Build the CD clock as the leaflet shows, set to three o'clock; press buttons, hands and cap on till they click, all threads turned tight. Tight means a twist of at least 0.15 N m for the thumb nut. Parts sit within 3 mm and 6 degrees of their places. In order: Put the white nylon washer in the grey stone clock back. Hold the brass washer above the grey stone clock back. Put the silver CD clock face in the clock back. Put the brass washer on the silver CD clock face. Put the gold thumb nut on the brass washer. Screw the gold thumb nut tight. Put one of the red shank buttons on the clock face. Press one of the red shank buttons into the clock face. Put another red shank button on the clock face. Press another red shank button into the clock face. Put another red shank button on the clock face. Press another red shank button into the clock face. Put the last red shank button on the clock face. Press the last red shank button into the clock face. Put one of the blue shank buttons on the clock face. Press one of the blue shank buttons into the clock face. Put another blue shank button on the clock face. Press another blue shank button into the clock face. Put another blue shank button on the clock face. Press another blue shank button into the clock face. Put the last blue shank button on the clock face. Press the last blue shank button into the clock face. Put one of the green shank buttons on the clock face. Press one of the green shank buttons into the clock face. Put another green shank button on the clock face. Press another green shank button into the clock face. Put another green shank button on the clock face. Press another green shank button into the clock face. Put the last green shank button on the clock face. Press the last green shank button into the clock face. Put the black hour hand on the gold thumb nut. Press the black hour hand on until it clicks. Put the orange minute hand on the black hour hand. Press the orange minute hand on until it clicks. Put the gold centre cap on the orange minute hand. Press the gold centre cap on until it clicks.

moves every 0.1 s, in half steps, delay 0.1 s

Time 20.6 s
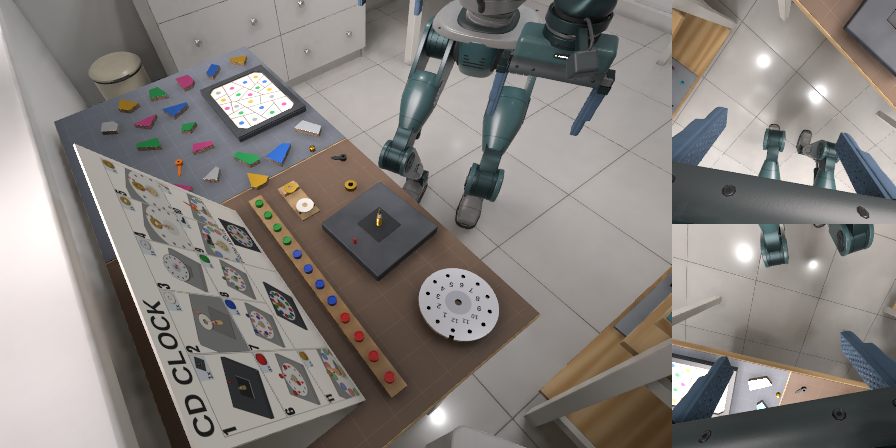C554 R523591449501600500589499455110e466549496 L570599366500600501411500546110e640554393

hold
B503501498
B511504493
B523508485
B534512478
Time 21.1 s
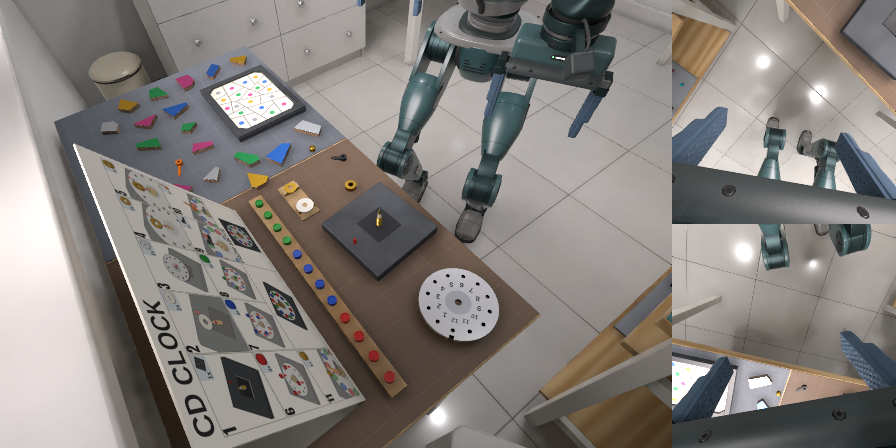C554 R522591446500600499588499453110e465549494 L567598362500600500412500548110e637554387

B544516471
B551518466
B557520463
B561521461
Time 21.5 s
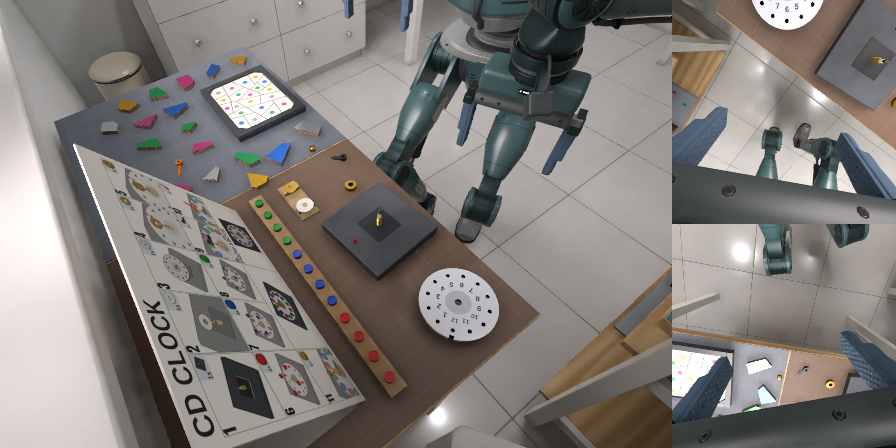C554 R513591431500600499583499444110e462549485 L550599343500600501417500556110e622554361

B562521460
B561520460
B557519462
B552518465
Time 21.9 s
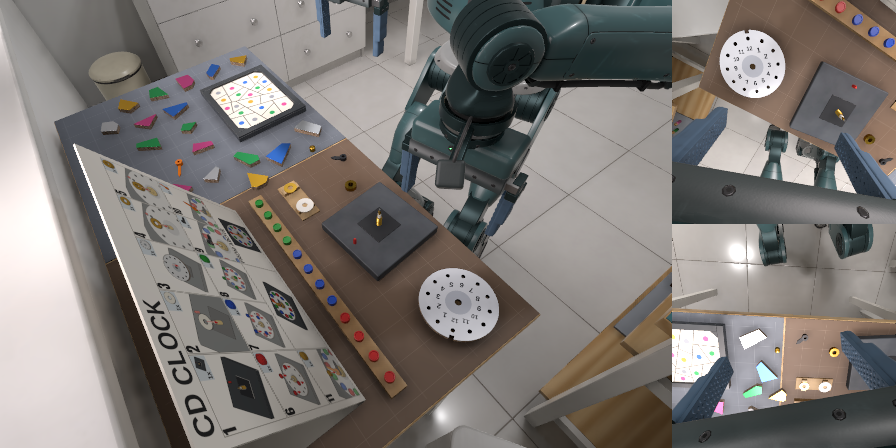C554 R500591413500600500576499435110e456549473 L526599322500600501424500565110e600554331

B545515470
B536512477
B525509484
B514505491
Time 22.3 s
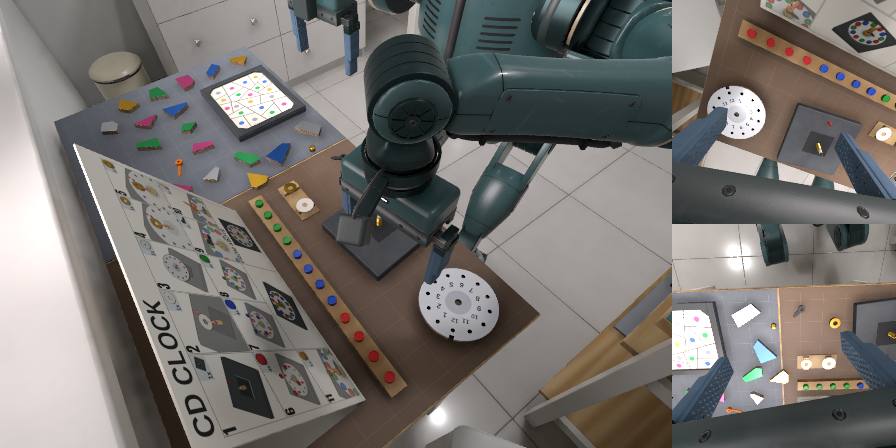C554 R491591403501600500571499429110e451549466 L510599310500600501429500571110e585554314

hold
hold
hold
hold
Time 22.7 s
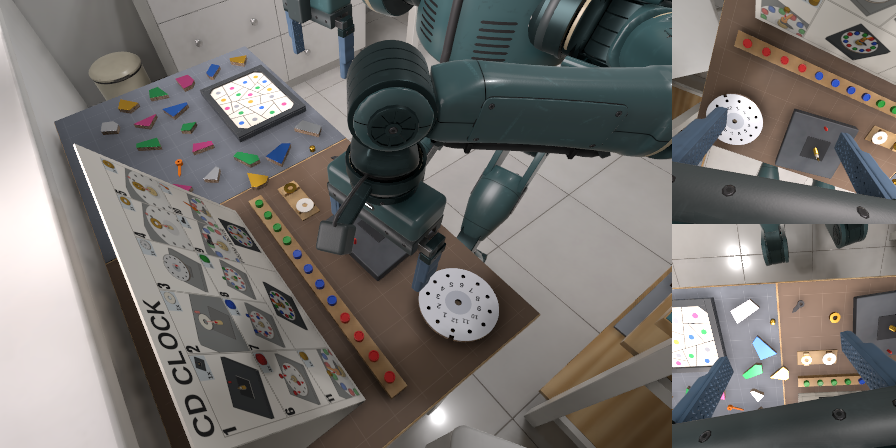C554 R490591403500600499571499429110e451549466 L509599310500600501430500571110e584554313

hold
hold
R492498474500502500460
R483496444500502500460
R477498419500504500460
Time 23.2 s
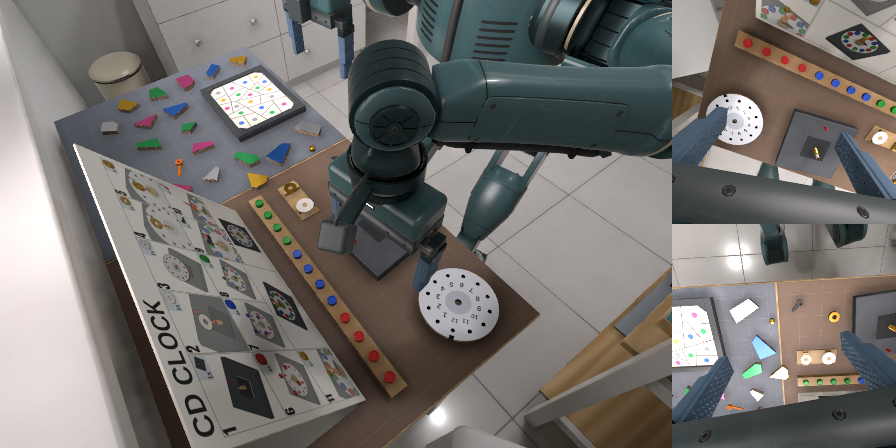C554 R489591399501600499570499429101e451549461 L509599310500600501430500571110e584554313

R474498407500506500460
R470500396500506500460e518492421
R467504389499506502463
R469520394499508502500
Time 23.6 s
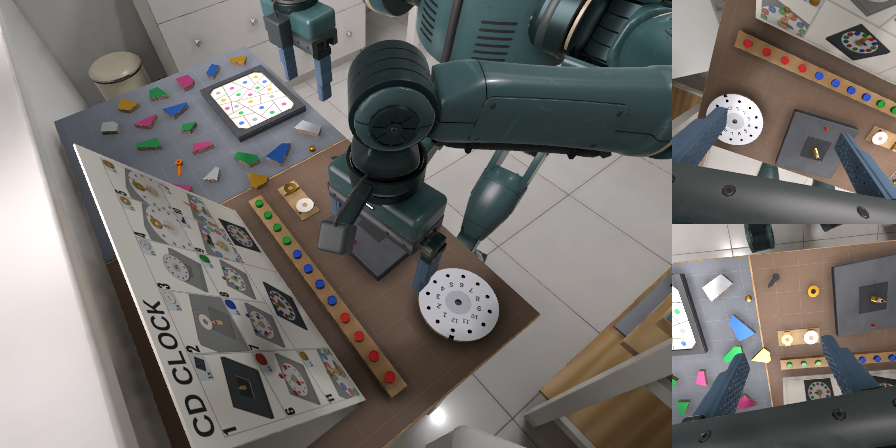C554 R483590379501600500567500426065e454548444 L509599310500600501430500571110e584554313

R474544407499508502500
R482578442497508501500
R493604477497508501500
R499614497500506500500
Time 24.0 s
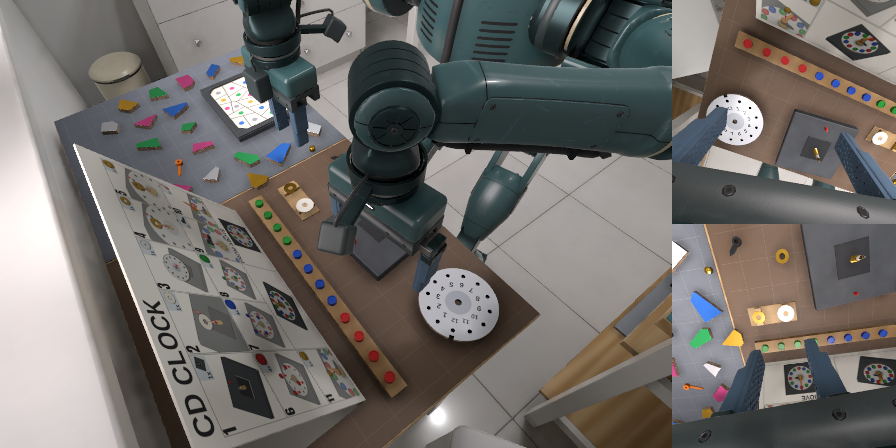C554 R478602362500600500562500422042e456556434 L509599309500600501430500571110e584554313

R500614500500506500500e490542498
R502600501497506501500e492538499
R501588503497506501500
R502572501500504500500
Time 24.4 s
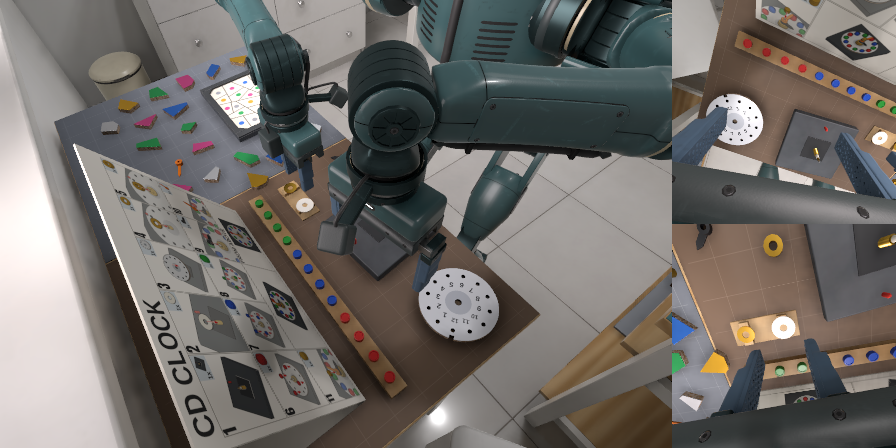C554 R478625362500600500559500419042e454565433 L509599310500600501430500571110e584554313

R500556500
R500530500500502500500
hold
hold
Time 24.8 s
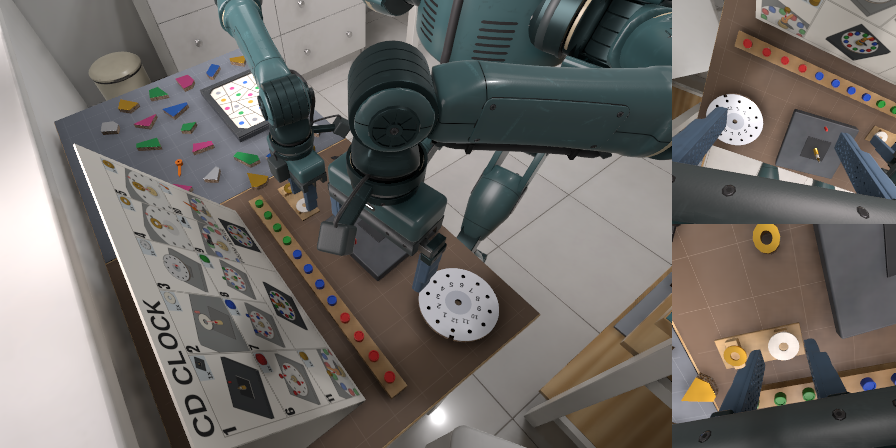C554 R478635362500600500557500418042e454569432 L509599310500600501430500571110e584554313

hold
hold
R500510500
R498520499
R498524499
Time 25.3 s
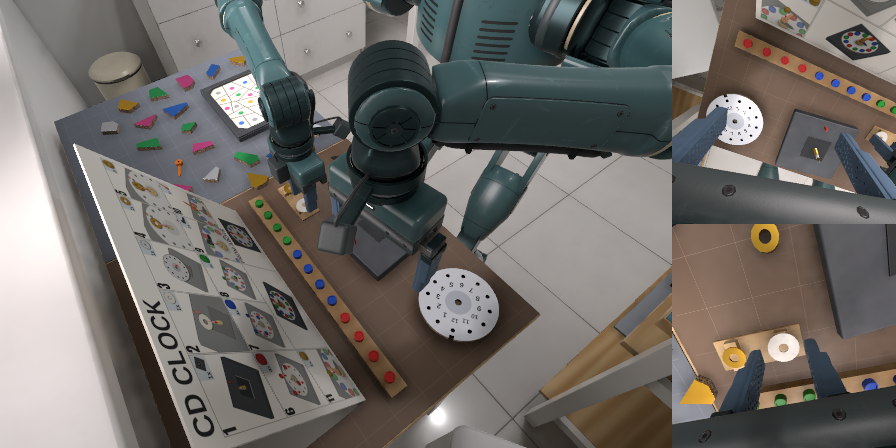C554 R478637362500600500557500418042e454570432 L509599310500600501430500571110e584554313

R498520499
hold
R500504500
R500500500500500500488
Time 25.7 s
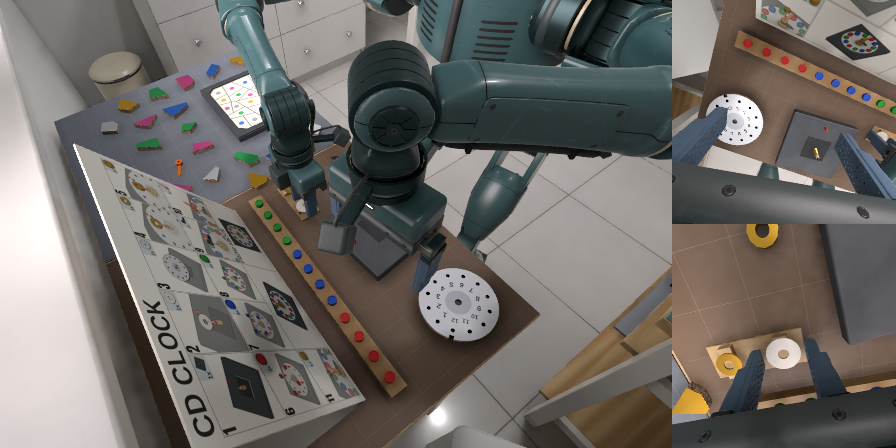C554 R478640362500600500557500418042e454572432 L509599310500600501430500571110e584554313

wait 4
R500500500500500500495
hold
hold
R500482500
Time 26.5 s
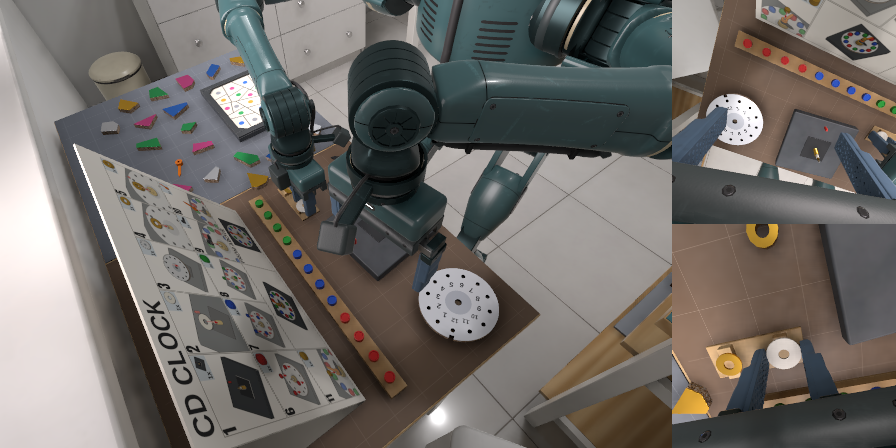C554 R478640362500600500557500418033e454572432 L509599310500600501430500571110e584554313

R500462500
R503438499
R511428496
R543440482
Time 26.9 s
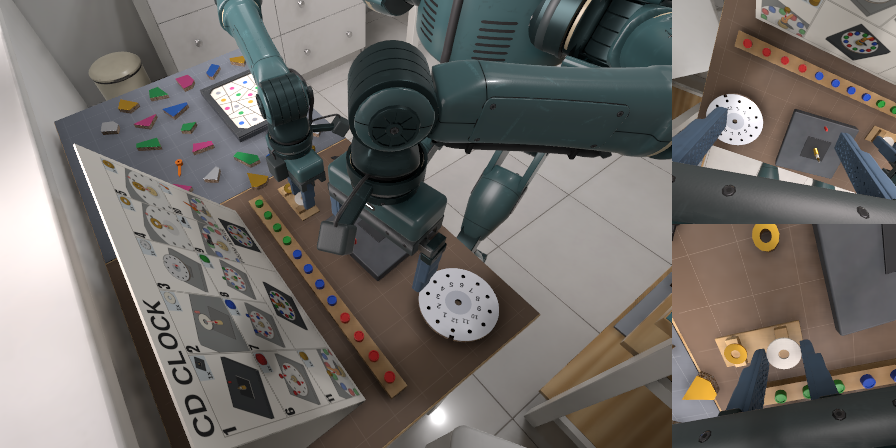C554 R478630362500600500557500418033e454566432 L509599310500600501430500571110e584554313

R579462466e531476450
R596482458e543482434
R598494459e548488434
R592500462
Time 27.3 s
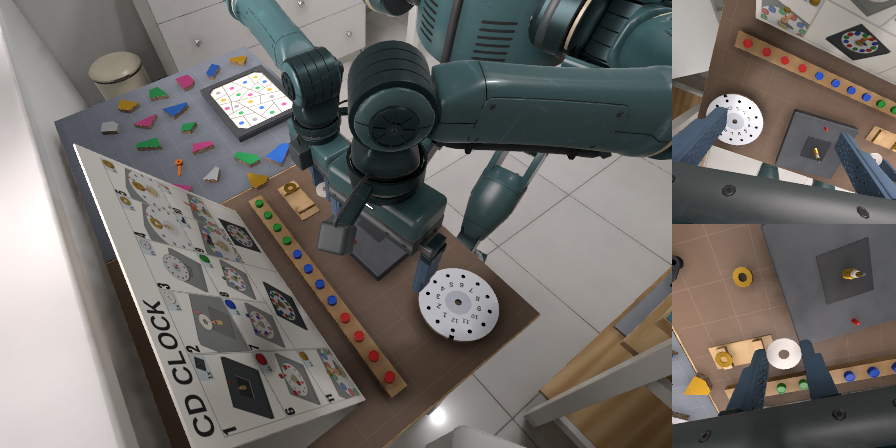C554 R495623355500600500557501418033e462562420 L509599310500600501430500571110e584554313

R580502468
R562504473
R548508480
R527506488
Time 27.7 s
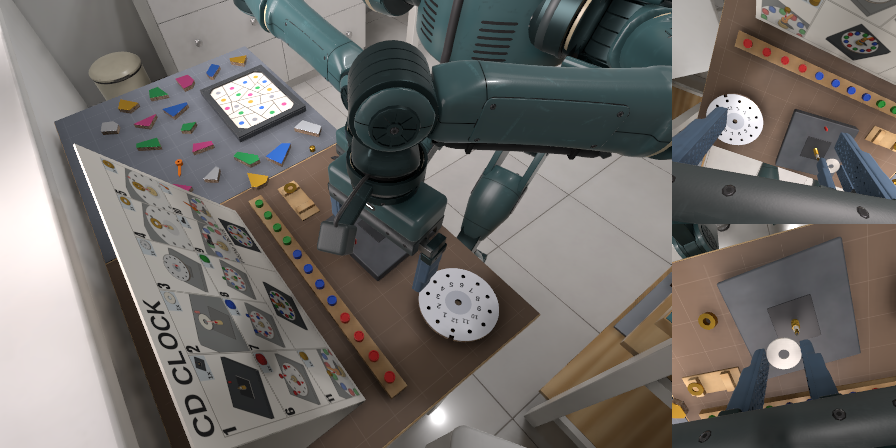C554 R510624348500600500557501418033e471562410 L509599310500600501430500571110e584554313

hold
R500500500498500499500
hold
hold
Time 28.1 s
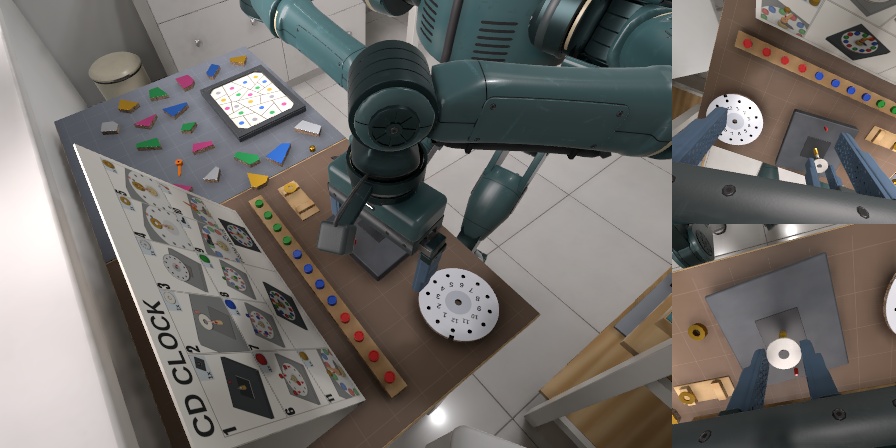C554 R513624348500600500557500418033e471563410 L509599310500600501430500571110e584554313

R497502501
R497506501502500501500
R497516501
R500526500
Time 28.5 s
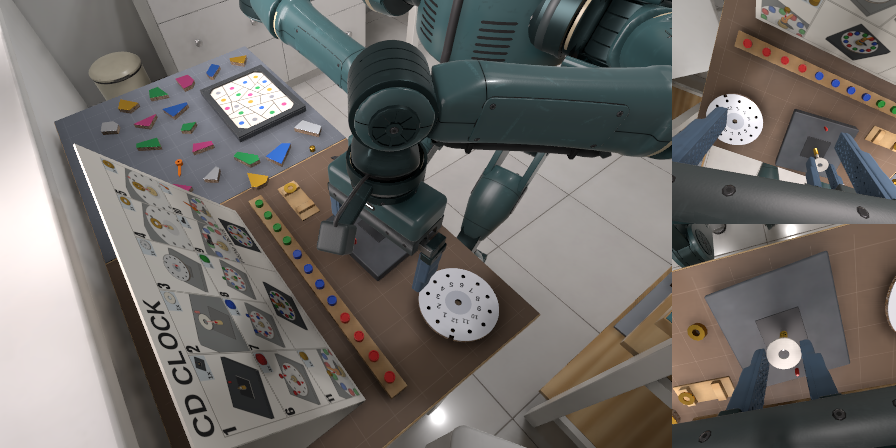C554 R512626348500600500557501418033e471563409 L509599310500600501430500571110e584554313

R500530500
R500530500
R500524500
R500516500
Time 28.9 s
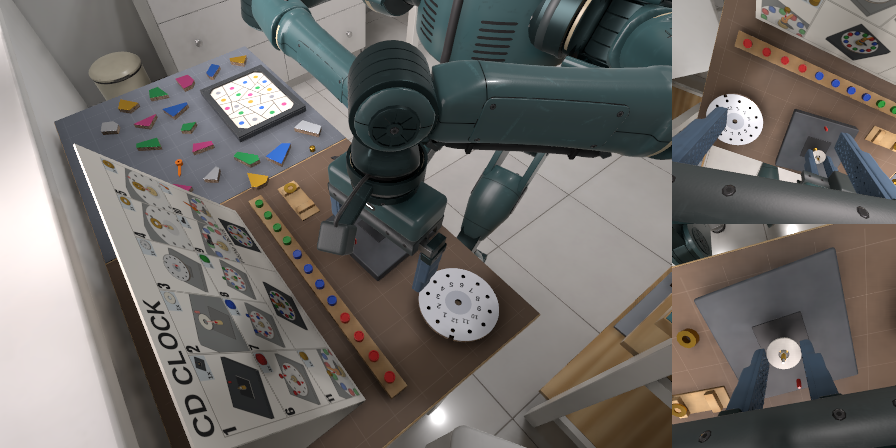C554 R512632348500600500557501418033e471567409 L509599310500600501430500571110e584554313

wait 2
R500500500
hold
R500502500
R500514500
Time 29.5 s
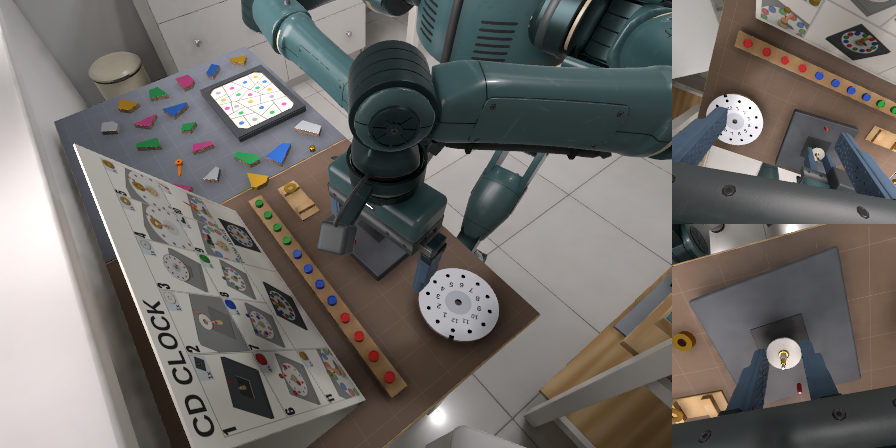C554 R512633348500600500557500418033e471567409 L509599310500600501430500571110e584554313

R500524500
R502520501
R500506500500500500510
R500500500500498500508
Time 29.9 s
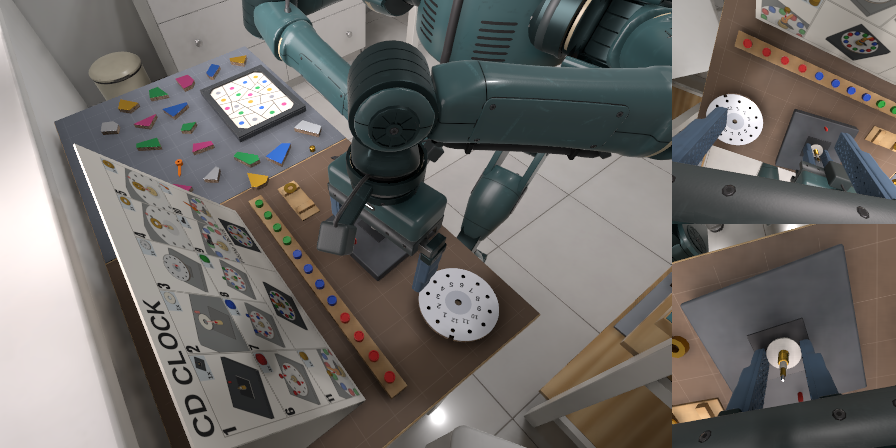C554 R512636348500600500557501418038e471569408 L509599310500600501430500571110e584554313

hold
hold
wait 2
L511526514520484505460
R500496500 L524552529538468508460
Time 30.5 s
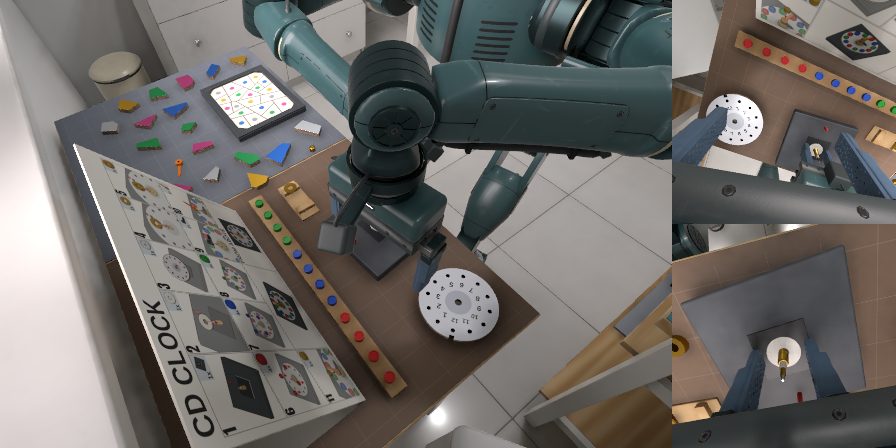C554 R512636348500600500558501418041e471569408 L509599310500600502429498570110e585555312

R500482500 L533562535549458509460
R500462500 L534556542554454507460
R500446500 L537548545559448505467
R495440502500500500494 L537540545565442503500
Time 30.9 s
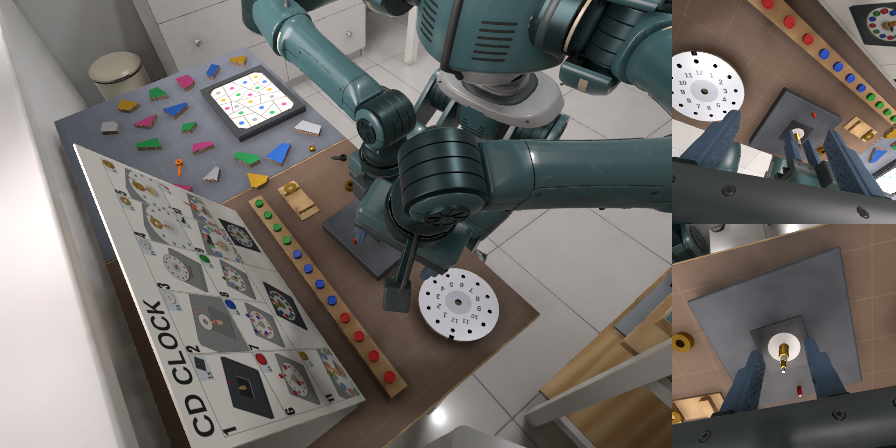C554 R512631348500600500558500418041e471565409 L516611318488592537412473539076e600568307

R470456517 L537528541564440498500
R442478535 L535518535562442493500e582538504
R419492549 L533510530562442489500e579528509
R409498556 L533504524563440487500e583524516
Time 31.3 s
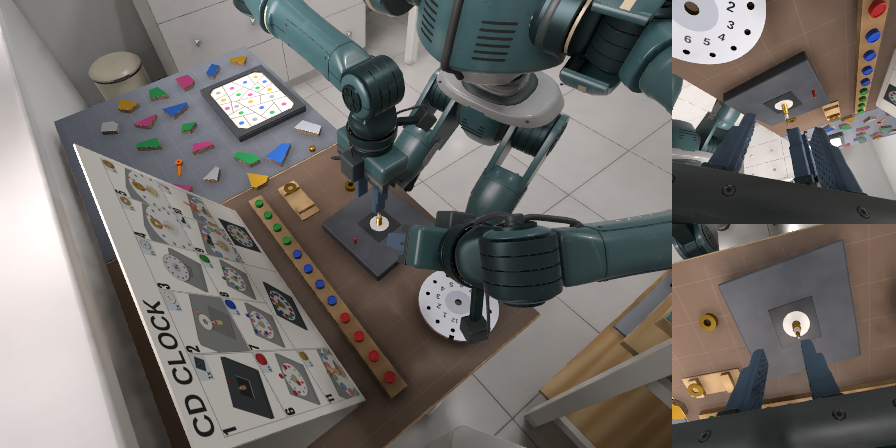C554 R504623353500600500558500418035e463562418 L524617326467568565406471483057e618577308

R403500559 L533500515564442485500
R401500559e451500583 L531496505562444484500
R404502558e461496581 L529494498561446481500
R412508555 L532494492562446480500
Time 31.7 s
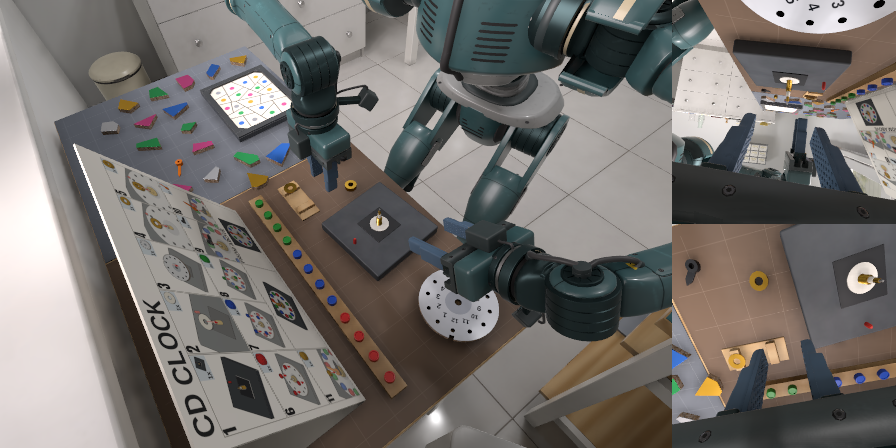C554 R483623365500600500558500418035e453562436 L531616329443541571422502437057e635580313

R430528543 L534494487563446478500
R452546529 L534494483563446478500
R477554516 L537498477563448478500
R493550506 L539500472565448477500
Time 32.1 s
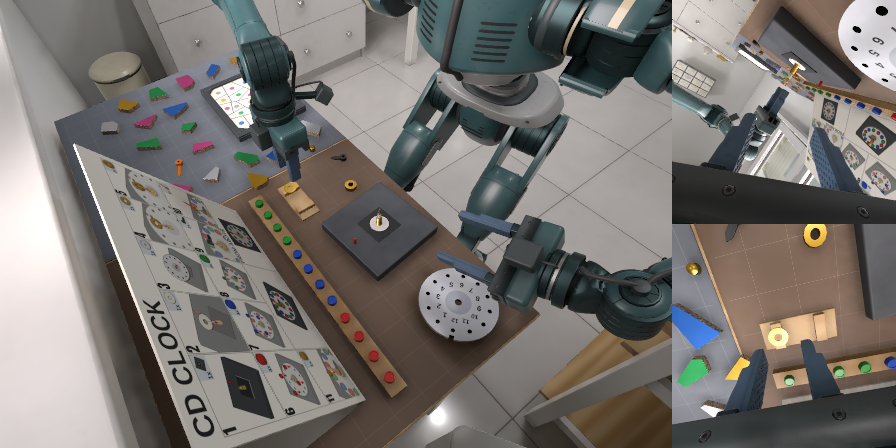C554 R470630374500600500558500418035e449567445 L538615325422522558456547423057e650580322

R500530500 L541504468563450478500
L543506469560450479500
L547510469562452480500
L549512469561452481500
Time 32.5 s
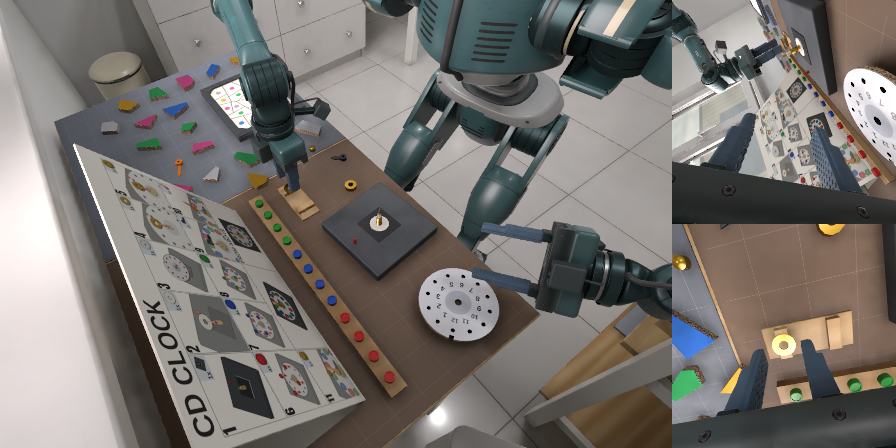C554 R470635374500600500558500418035e449569445 L547616318407515533494583445057e662576332

L548514471557456482500
L546516475551458484500
L542516480543464487500
L538514484535470490500
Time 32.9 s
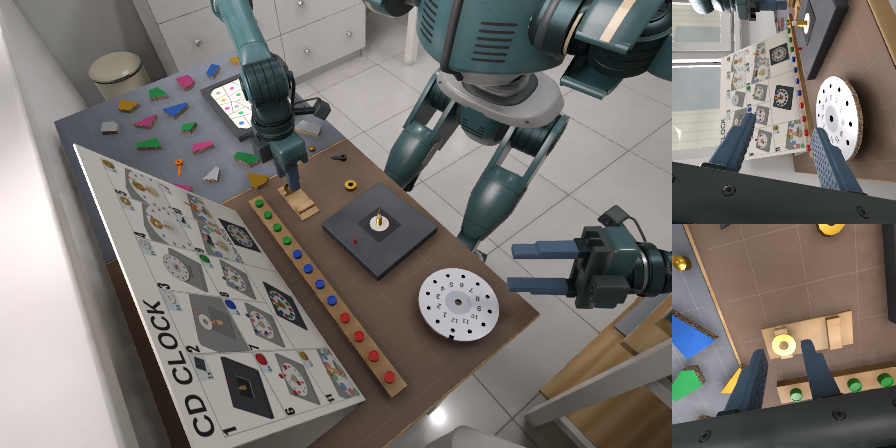C554 R470635374500600500557500418035e449569445 L557620312402519508518597486057e669571342

L522508490520484494500
hold
hold
hold
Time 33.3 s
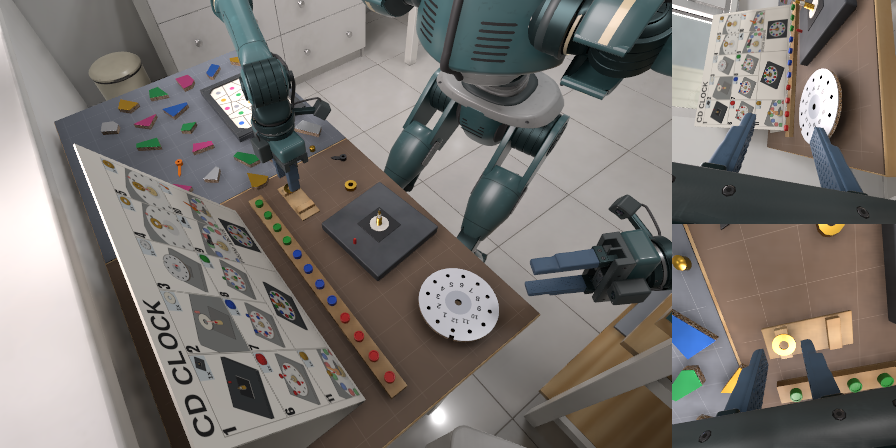C554 R470635374500600500557500418035e449569445 L561621311403522500522597500057e670570344

hold
hold
R500512500500502500500
R500522500
R500526500
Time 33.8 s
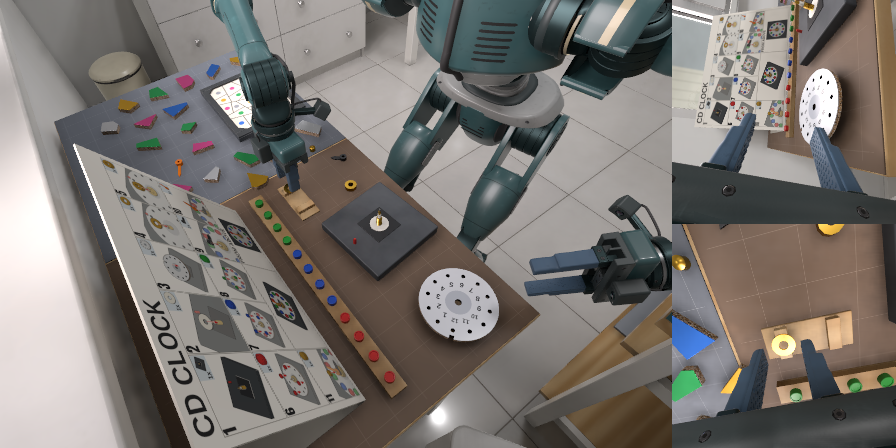C554 R470637374500600500557500418035e449570445 L561621311402522501522598500057e670570344

R500520500
R500512500
hold
hold
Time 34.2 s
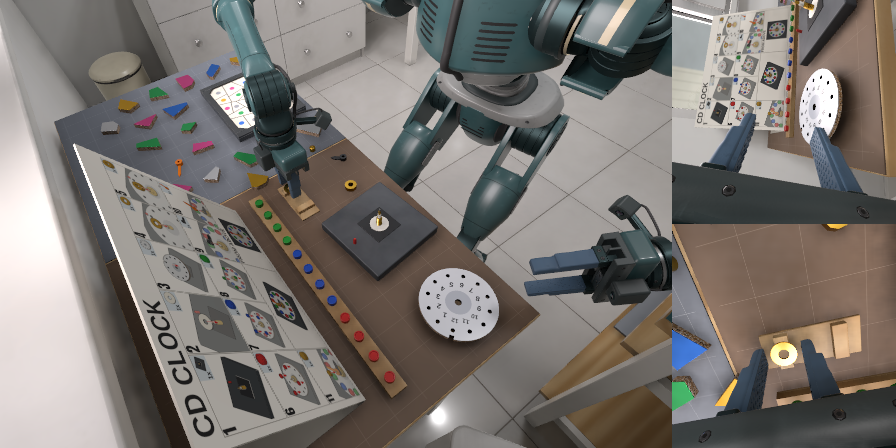C554 R470640374500600500557500418035e449571444 L561621311402522501522598500057e670570344

R500500500500500500487
hold
hold
R500500500500500500494
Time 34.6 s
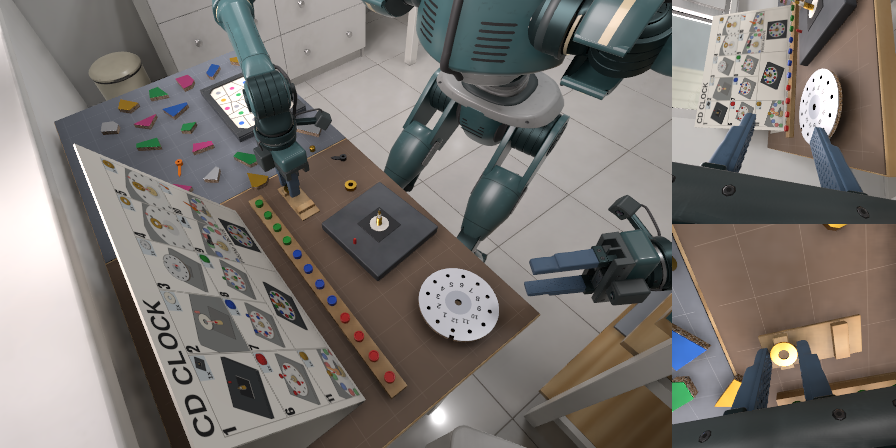C554 R470640374500600500557500418026e449571444 L561621311402522501522598500057e670570344

hold
hold
R500482500 L496520500
R500460500 L489542500
R498432499500496500500 L486554498500498500500
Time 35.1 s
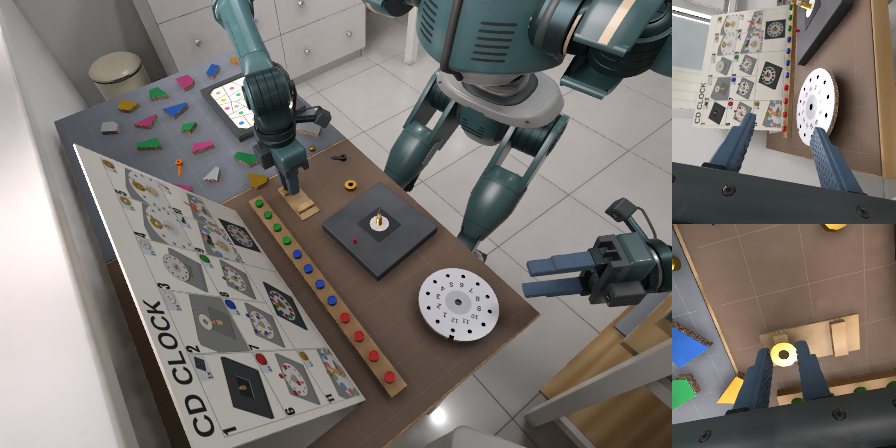C554 R470636374500600500557500418025e449570445 L560625311402522501522598500057e669572341

R504414500500494500500 L484552497
R537416501501490498500e508452497 L472538498
R572434502501488498500e513458482 L463526499
R591464502500488500500 L463512499
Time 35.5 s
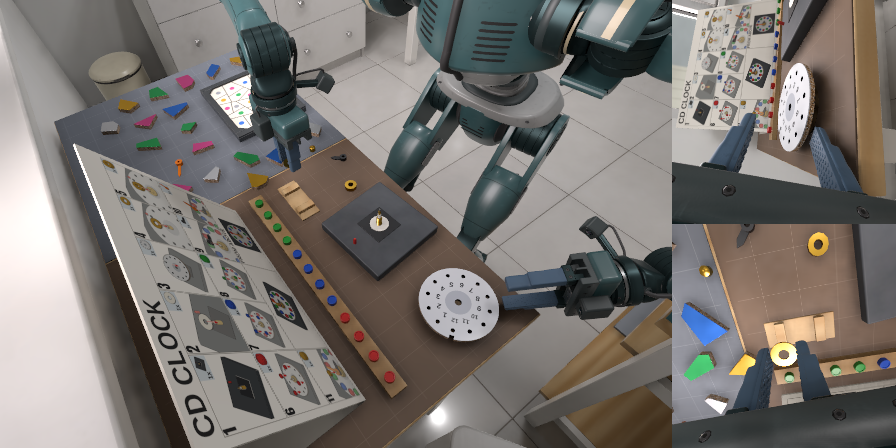C554 R477619374500600500562500422025e451561444 L554634310402522500522598500057e664576334

R595488503500490500500 L471504500
R584498503500492500500 L485500500
R566500504501494498500 L496500500
R536502503501496498500
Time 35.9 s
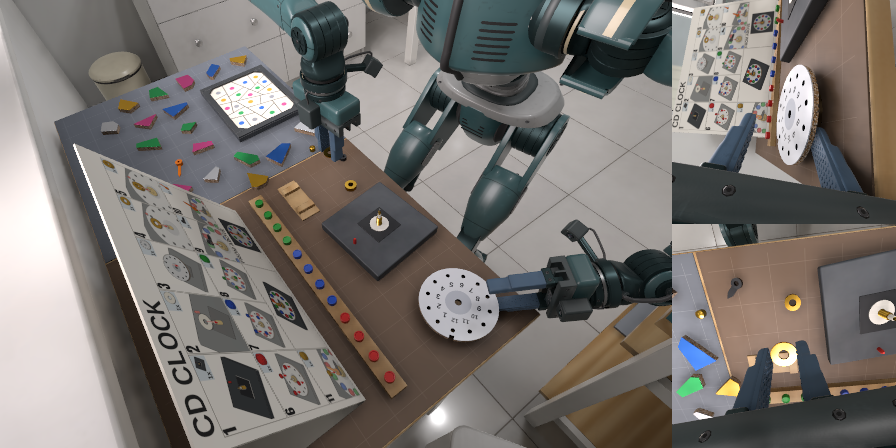C554 R495618375500600500567500426025e454559437 L551634310403522500522597500057e661577332

R513502501
hold
L500500500501500498460
L500500500501500498460
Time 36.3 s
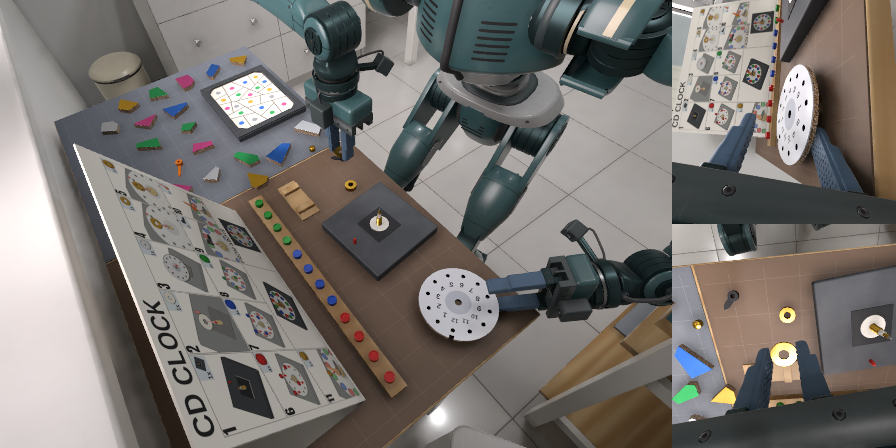C554 R497618375500600500568500426025e454559436 L550634310403523500523597500054e661577332

L500500500500500500460
L500498500500500500460
L500500500500500500464
L500500500
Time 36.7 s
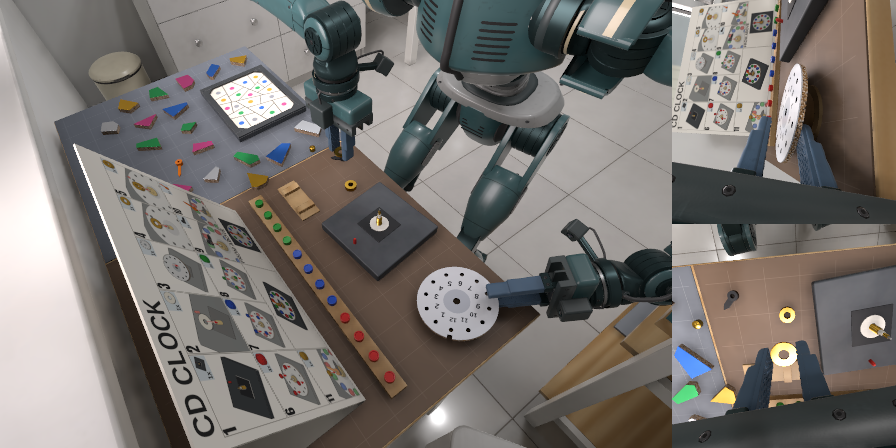C554 R497618375500600500568500426025e454559436 L550634310403523500523597500018e662577332

hold
hold
hold
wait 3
L500476500
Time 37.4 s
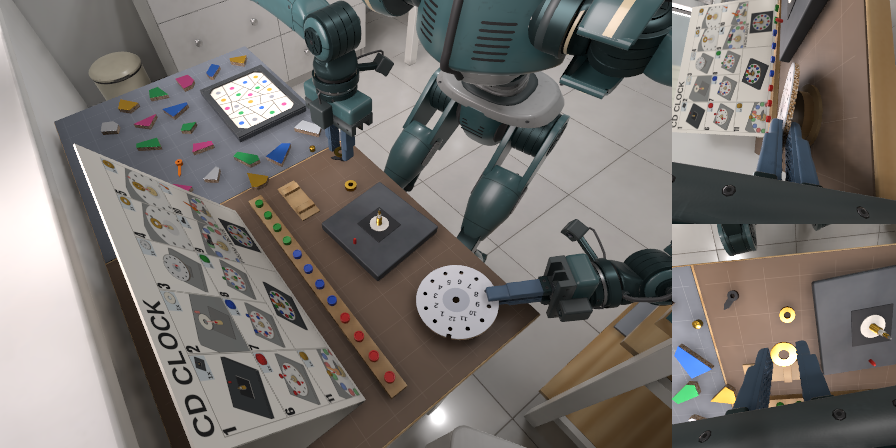C554 R497618375500600500568500426025e454559436 L550634310403523500523597500006e661577332

L497450501500502500500
L489434515500512500500
L475430531500524500500
L455450552500530500500
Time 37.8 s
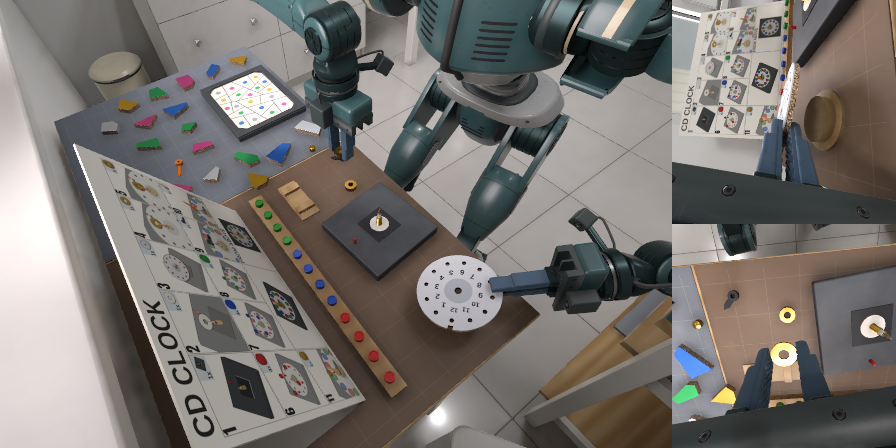C554 R497618375500600500568500426025e454559436 L549624313403523506523597499006e664575334

L437476571500532500500
L431492581502532501500
L432498579502532501500
L436500574500530500500e439528450
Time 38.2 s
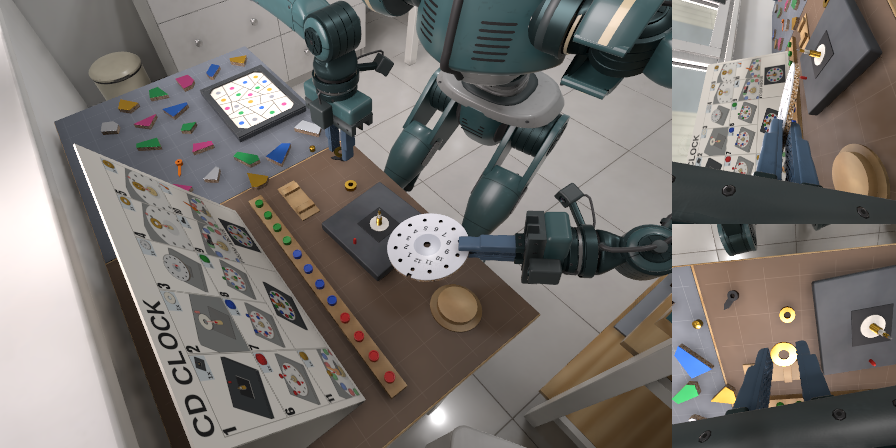C554 R497618375500600500568500426025e454559436 L536618328407523529522597494006e654580325

L439502567500528500500e435520453
R500500500 L450506557500522500500e440516462
L463510543500516500500e455514473
L481506522500508500500e473506486
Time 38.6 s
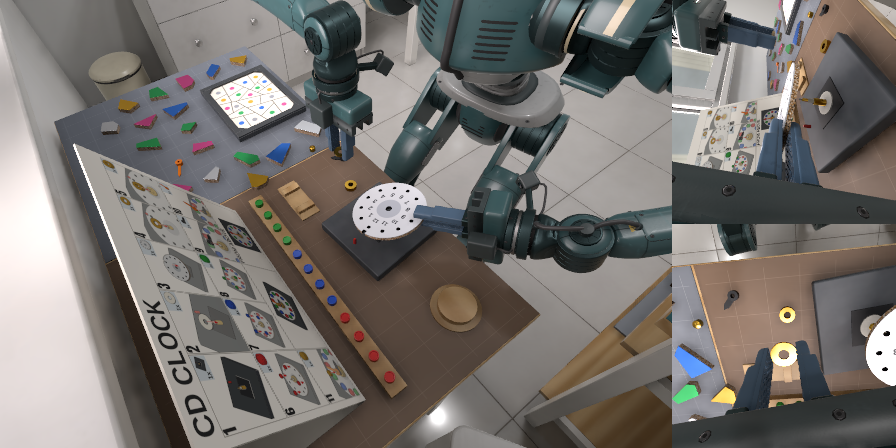C554 R497618375500600500568500426025e454559436 L524619341414523546520597490006e642584317

L495502506
L500500500
hold
hold
L501502503
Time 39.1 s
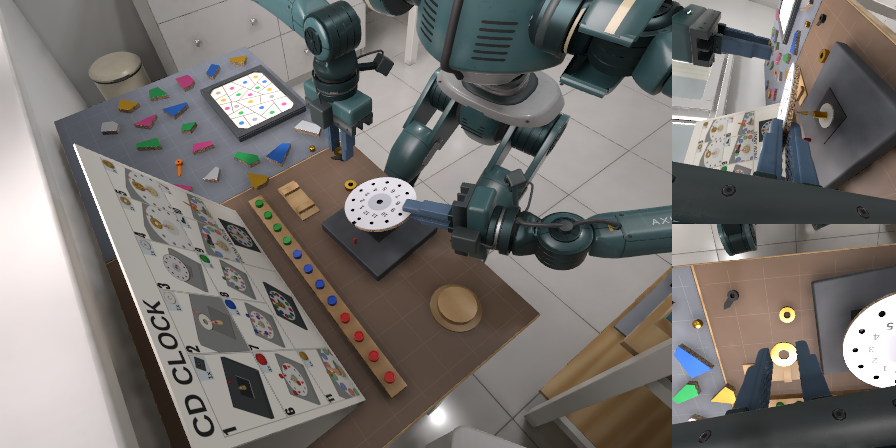C554 R497618375500600500568500426025e454559436 L522620343415523548520597489006e641584316

L501508503
L499516502
L500524500
L500528500
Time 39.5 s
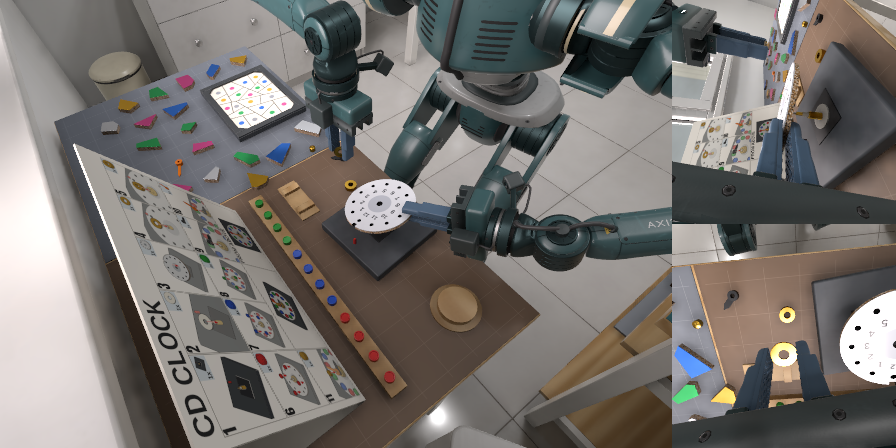C554 R497618375500600500568500426025e454559436 L522623344415523548520597489006e640585316

L500526500
L500516500
hold
hold
